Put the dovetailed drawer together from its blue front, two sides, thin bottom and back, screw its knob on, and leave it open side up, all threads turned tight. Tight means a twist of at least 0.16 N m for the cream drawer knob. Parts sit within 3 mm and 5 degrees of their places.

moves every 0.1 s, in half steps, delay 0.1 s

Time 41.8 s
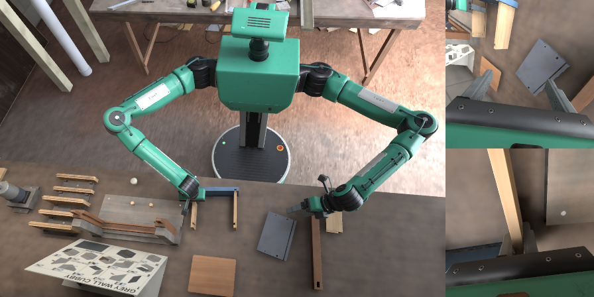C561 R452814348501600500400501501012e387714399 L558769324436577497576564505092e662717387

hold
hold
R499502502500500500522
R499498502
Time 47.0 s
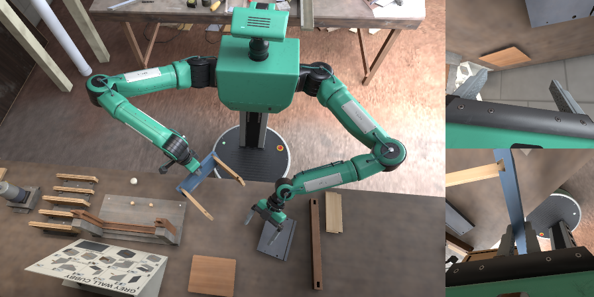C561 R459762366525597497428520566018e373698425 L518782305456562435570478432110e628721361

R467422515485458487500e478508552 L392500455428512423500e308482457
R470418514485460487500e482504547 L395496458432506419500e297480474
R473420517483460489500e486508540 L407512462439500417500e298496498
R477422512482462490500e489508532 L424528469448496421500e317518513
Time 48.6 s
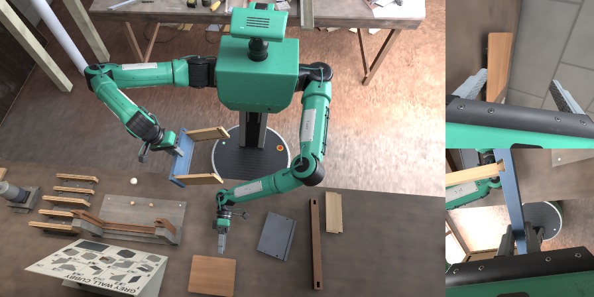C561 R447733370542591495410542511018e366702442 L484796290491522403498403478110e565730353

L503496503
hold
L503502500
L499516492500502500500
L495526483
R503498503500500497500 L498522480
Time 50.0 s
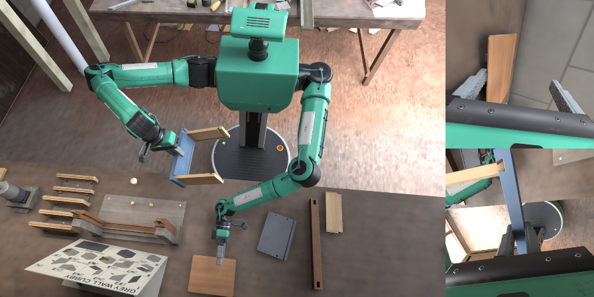C561 R448733370542590495410543511018e366702443 L483802280490523403497403477110e564739354

L501498493499502502460
L503498497499502502460
L502498501500500500460
L502496504500500500460
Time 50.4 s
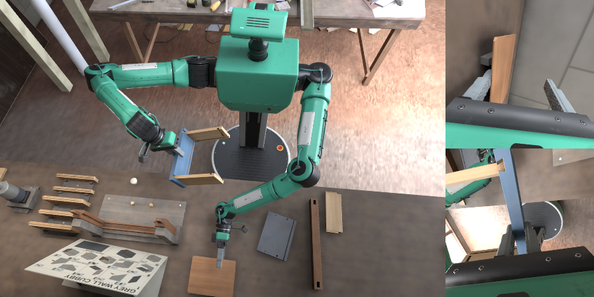C561 R447733370542590495410543511018e366702442 L483802277489522403497403478078e564739355

L502496504500500500460
L503498503500500500460
L502498501
hold
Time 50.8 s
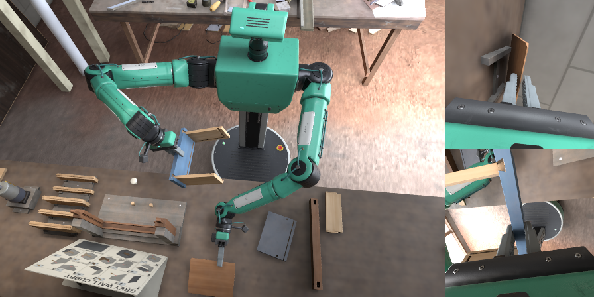C561 R447733370542590495410543511018e366702443 L483802278489523403497403477005e563739355

L502486501
L503454503500502500500
L503428503503512500500e534444487
L509432505507536498500e572428481
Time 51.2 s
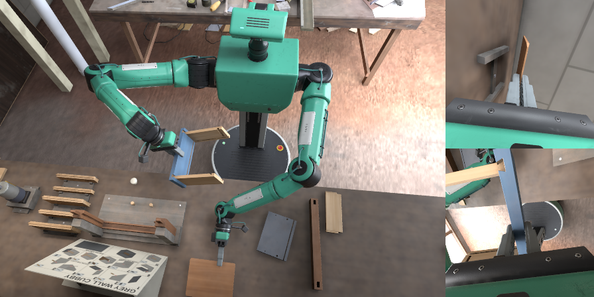C561 R447733370542590495410543511018e366702443 L482800278489523403497403477003e565737354

R508498499 L521446509508556496500e602426483
R520508488499500502500 L544454513508564496500e628432491
R533520475500500503500 L566452518508562496500
R546530465502500504500 L585456523505558497500
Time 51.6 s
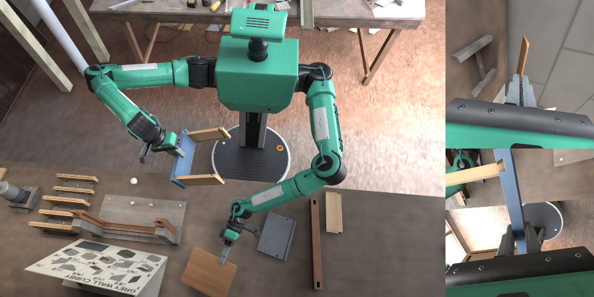C561 R449734369542591495410542511018e366702441 L486786279458529414486404475003e585721351

R554536459499500504500e529476433 L598460526504554498500
R557540456499500504500 L608462526503550500500
R557540456 L613464526503546500500
R557540456500500503500 L615470527500540500500
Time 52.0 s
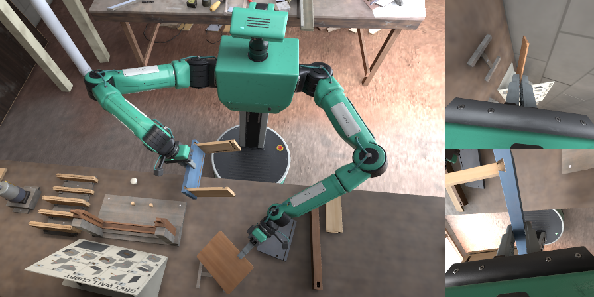C561 R459742360538592495408539511018e372697428 L505777284429533438475406479003e618717357

R554538456 L618472527499536502500
R555538457500500503500 L622474525500534503500
R555538457500500503500e547496430 L625476524500534503500
R555540457e550498432 L626476526499532504500
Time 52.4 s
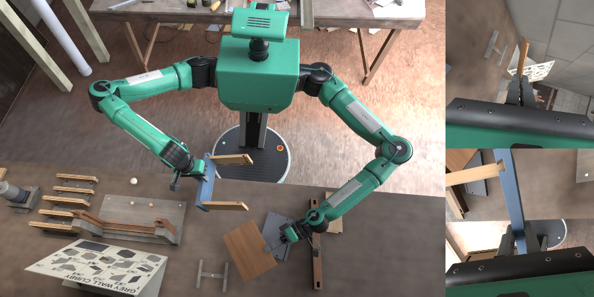C561 R471751350536593496408536512018e380696413 L529771290414533460470406486003e644730371

R554538456499500502500 L625478527499530504500
R553538458497500503500 L624480529499530504500
R554538456499500504500 L628480530499530504500
R554538456 L628484530499528504500
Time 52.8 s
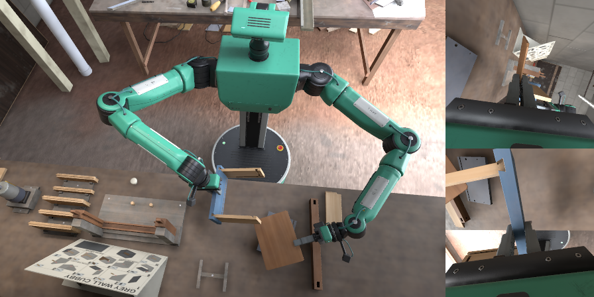C561 R483760340533594496406533511018e391696399 L556767295407531481470405493003e657736383

R553538458499500502500 L625488530499528504500e519494521
R553538458499500502500 L623494536501530506500
R551538456500500503500e569514448 L595502539501530506500
R551540456500500503500 L523522532499522504500
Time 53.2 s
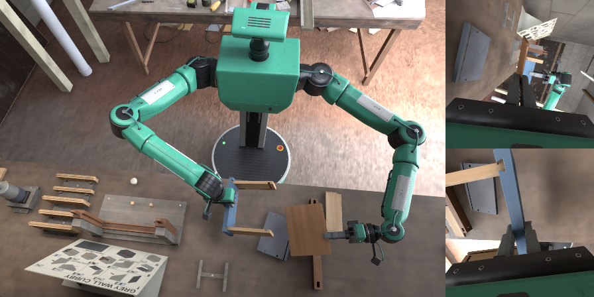C561 R495770331530595496406531512018e404699387 L582764302404528501472404500003e663735389

R544532461499500504500 L461530522500512503500
R524516481 L459522513502506501500
hold
R498494506 L498496506
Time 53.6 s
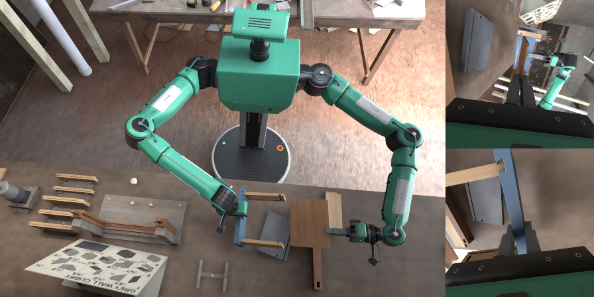C561 R504777323527596497404527512018e416702379 L582769306404525511475403502003e661738388

hold
L499498502
hold
hold
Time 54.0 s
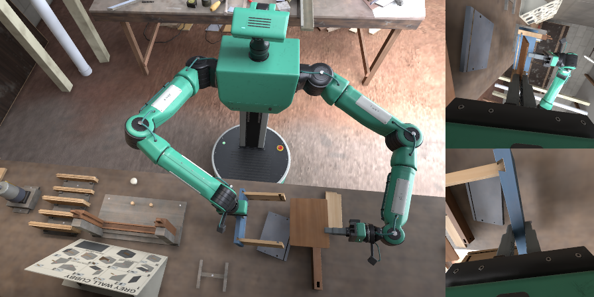C561 R504777323527596496405527512018e416702379 L582769306404526511475403503003e661738388

R496494502 L495498503
R493494502 L493498502
hold
hold
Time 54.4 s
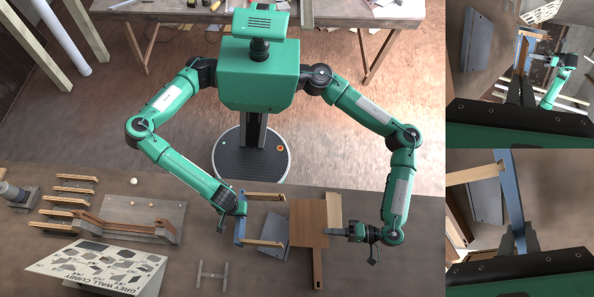C561 R504777323527596497405527512018e415702379 L581769306404525511475403503003e661738388

L497496503
R499496504
L496498502
R497496503 L488506498
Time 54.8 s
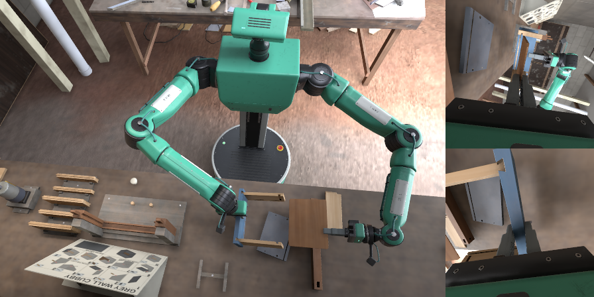C561 R504777323527596497405527512018e415702379 L581769306404525511475403503003e661738388

L481512495500502503500
L483510496
L489504501
L495498503
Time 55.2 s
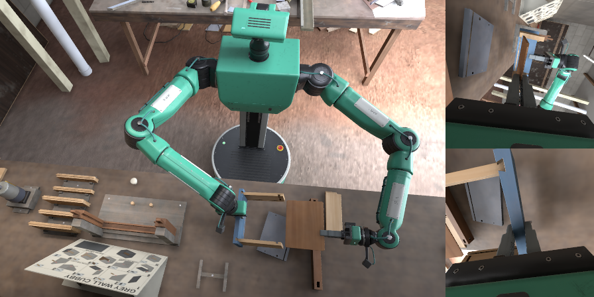C561 R504777323527596497405527512018e415702379 L578772305404524512476403502003e659740385

hold
hold
hold
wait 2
L499494504
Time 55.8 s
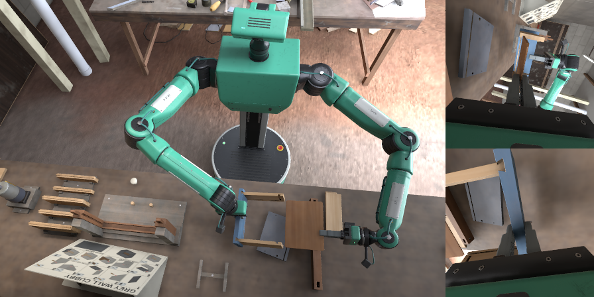C561 R504777323527596497405527512018e415702379 L578772305404524512476403503003e659740385

L499494507
L499496504
hold
hold
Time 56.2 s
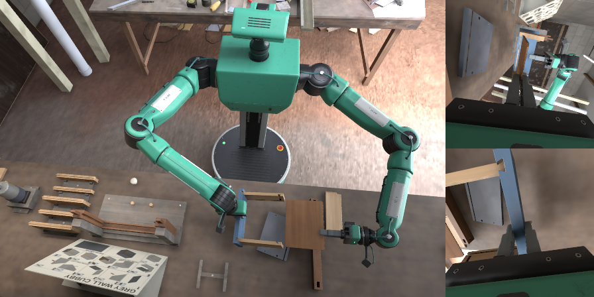C561 R504777323527596497405527512018e415702379 L578772305404524512476403503003e659740386

hold
L496498505
L493500505
L489502504
L486502504
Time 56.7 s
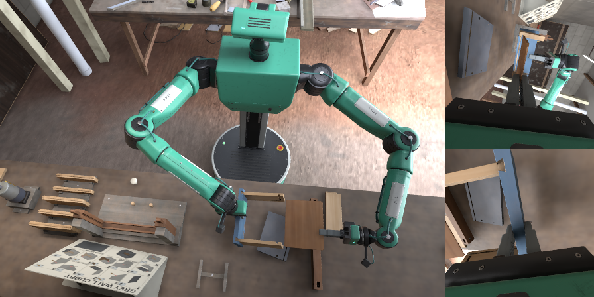C561 R504777323527596497405527512018e415702379 L578772305404524512476403503003e659740386

L486500504
L486500504
hold
hold
